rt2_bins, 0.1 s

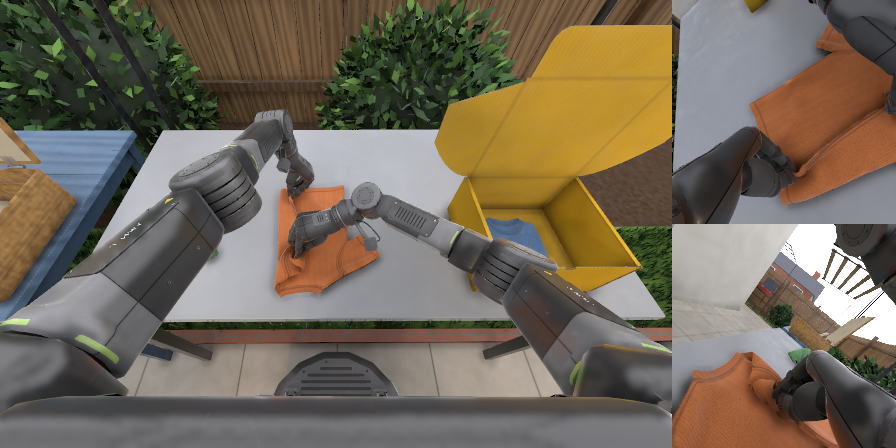R 404 94 28, -11 43 -90, -22 87 44, 0, tips 14 45 123, 22 48 125, 2 48 126, -12 47 121, -28 49 109. L 604 130 25, -9 41 -91, -19 89 42, 0, tips 16 -41 125, 23 -52 126, 4 -50 126, -13 -47 122, -28 -49 110. Base. Head 0 54. Camera 74 0 630, 57 0 -82, 0 -100 0

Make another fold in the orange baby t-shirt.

0 128 125 128 126 128 128 255 128 126 130 129 129 129 128 129 128 128 130 128 128 130 128 130 126 128 125 126 133 255 127 130 129 128 126 129 128 127 128 128 127 128 128 127 128 128 128 128 128 128
